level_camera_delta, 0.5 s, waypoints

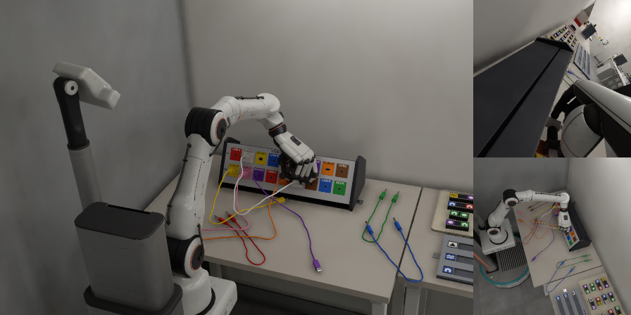R 132 1109 1733, -14 98 -12, 90 8 -43, 6, tips 21 48 154, 25 87 157, 9 64 89, -15 61 79, -31 59 72. Base. Camera 1178, -3 50 87, 100 7 0

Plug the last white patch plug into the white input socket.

R489470492503505496505t500496500i500502499m500499503r500500501l500500500
